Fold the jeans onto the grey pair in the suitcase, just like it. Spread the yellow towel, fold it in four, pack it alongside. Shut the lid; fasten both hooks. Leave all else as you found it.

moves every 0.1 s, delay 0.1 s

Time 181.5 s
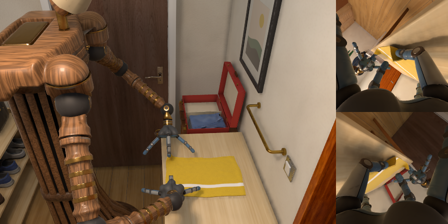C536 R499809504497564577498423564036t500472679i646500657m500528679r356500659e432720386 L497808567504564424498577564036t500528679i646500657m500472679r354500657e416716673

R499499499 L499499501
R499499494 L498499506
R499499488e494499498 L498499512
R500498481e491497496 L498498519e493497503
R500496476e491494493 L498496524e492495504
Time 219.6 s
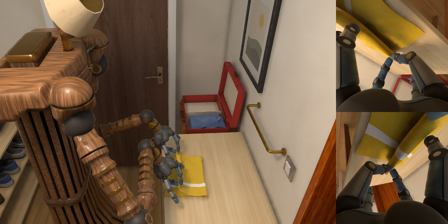C536 R509801507559580491579440486000t500485676i615500677m500504679r385500677e467744410 L506801570559580490421560513001t500511677i615500677m500490681r384500677e363771577

R481516500499500498500 L482516500499500497500
R483515501500500498500 L484515500500500497500
R486513501500500498500 L486513501500499497500
R490510500 L489510501
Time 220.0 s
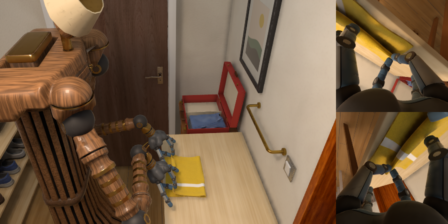C536 R502808507563577490576437487000t500485676i615500677m500504679r385500677e465747411 L498809569562578489423563513001t500511677i615500677m500490681r384500677e351765576

R493506500 L493506500500500499500
L496503500
hold
hold
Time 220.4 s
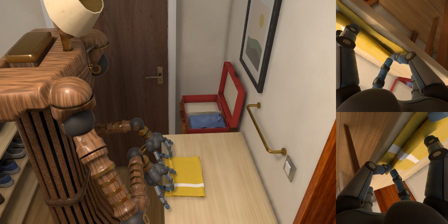C536 R499811507563577490576436487000t500485676i615500677m500504679r385500677e464748411 L495812569564576490425564513001t500511677i615500677m500490681r384500677e347762576

R499499500500500499500
hold
hold
L500499501
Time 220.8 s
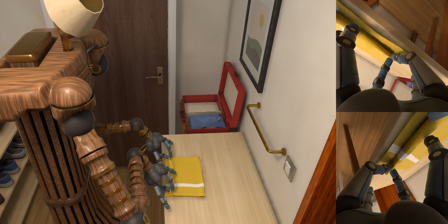C536 R499811507564576490575436487000t500485676i615500677m500504679r385500677e464748411 L495812569563577490424564513001t500511677i615500677m500490681r384500677e347762576

hold
hold
hold
R498499501t500514492i505500498m500475482r495500498 L499499500t500486490i505500498m500529478r496500498
R498498501t500503497i518500491m500496493r484500492 L498498500t500499496i518500491m500509490r484500491
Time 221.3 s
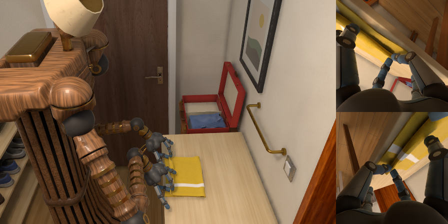C536 R499811507564576490575436487000t500485676i615500677m500504679r385500677e464747411 L496812569563577490424564513001t500510677i615500677m500490681r384500677e347762576

R498498500t500493501i519500489m500519501r474500484 Lt500511501i519500489m500488499r476500486
R498498500t500490503i519500487m500520500 Lt500514503i519500488m500485499r480500487
Rt500489504i515500489m499521501r485500489 L499498501t500515504i514500489m500483501r485500488
R499498501t500495502i511500491m500510501r492500493 L498498501t500506502i511500491m500491501r494500495
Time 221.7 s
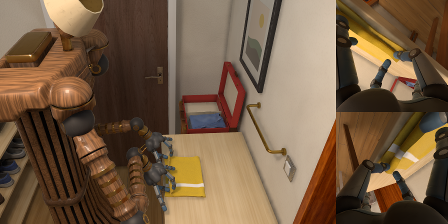C536 R498811507564576490575436487022t500477678i637500665m500519678r360500663e464748411 L495811569563577490424564513022t500522678i638500664m500480678r361500663e347762576

Rt500499500i506500495m500503500 Lt500501500m500497501r495500496
R498498500t500501500r498500498 L499498500r495500496
Ri505500496m500499500 L499498500m500501500r496500496
R498498500 L498498500i505500496
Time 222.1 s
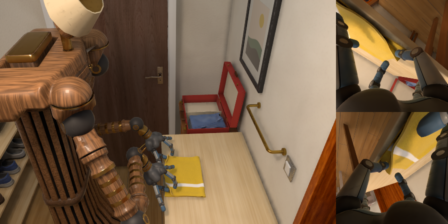C536 R498810507564576490575436487031t500475679i642500661m500525679r354500658e464748411 L495811569563577489424564513031t500525679i642500661m500474679r357500660e346762576

Ri503500497 Lr497500497
Lr495500496
hold
Lr497500497
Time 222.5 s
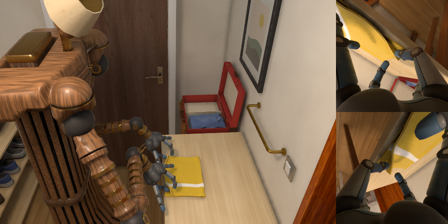C536 R498810507564576490575436487030t500475679i646500658m500525679r354500657e464748411 L495810569563577490424564513031t500525679i646500658m500475679r355500659e346762576

hold
hold
R496499501500500502500 L496499501500500501500
R493499500500500503500e501499500 L493499501500500503500
R490499500500500505500 L490499500501500505500
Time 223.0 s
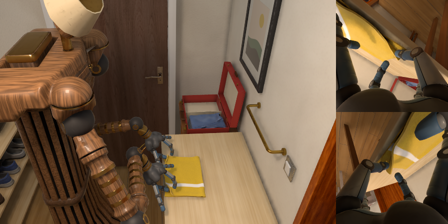C536 R497810507563577490576437487030t500475679i646500658m500525679r354500657e464748411 L494810569563577490424564513031t500525679i646500657m500475679r354500657e346762576

R487499500500500507500 L487499500501500506500
R486499500501500507500 L486500501501500507500
R486499500501500507500 L487500501501501507500
R490500500500500505500 L490499501501500505500
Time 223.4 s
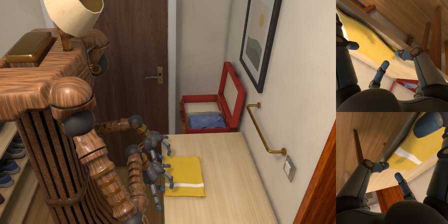C536 R492810507556583491582444486030t500475679i646500658m500525679r354500657e463748410 L489810570556582491419557513030t500525679i646500657m500475679r354500657e346762576

R494500500500500503500 L493499501500500504500
L496500500500500502500
R498499501 L499500500
hold
